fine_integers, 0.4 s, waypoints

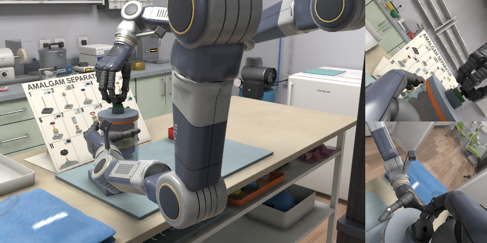R 606 -32 264, 0 0 -100, -22 98 0, 37, tips 14 21 125, 24 73 126, 7 73 126, -10 40 66, -22 39 59. L 600 -15 179, 34 -93 11, -94 -34 0, 96, tips 15 18 120, 21 -110 122, 4 -112 122, -12 -113 118, -28 -110 98. Base. Camera -280 663 515, 65 -70 -28, -73 -68 0
60607,-3245,26374,3456,-31208,22,3702,1444,2054,12489,2382,7256,12577,668,7255,12601,-1020,3993,6591,-2171,3943,5939,59978,-1505,17932,13695,-9543,15215,9600,1479,1831,11990,2089,-11012,12237,360,-11237,12181,-1244,-11290,11826,-2831,-10959,9798,0,0,0

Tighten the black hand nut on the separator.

60516,-3376,26247,-6088,-30765,71,1981,1656,3767,12046,2280,6202,12360,610,6220,12242,-1016,3992,6084,-2058,3942,5607,59970,-1548,17942,13701,-9549,15212,9600,1490,1814,11906,2095,-11463,12015,364,-11242,12174,-1327,-11300,11854,-2826,-11010,9805,-2,-12,-2
